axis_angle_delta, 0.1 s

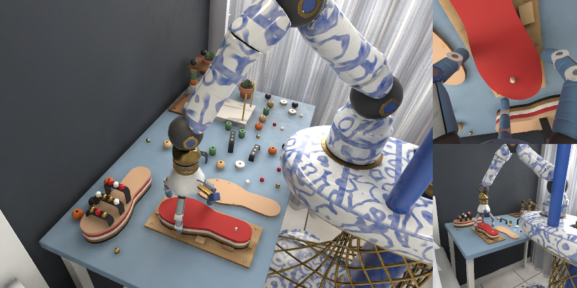R 403 297 832, 1 -1 -100, 71 71 0, 114, tips 0 -65 147, 56 32 146, -56 32 147. Base. Camera 145 742 1490, 29 -70 -65, -90 -43 6

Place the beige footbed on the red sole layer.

position: 0.0 -0.1 1.4; gripper: 11.6; thumb: 0.0 -0.1 0.0; index: 0.1 0.0 0.0; middle: 0.0 0.0 0.0
base: 0.0 0.0 0.0
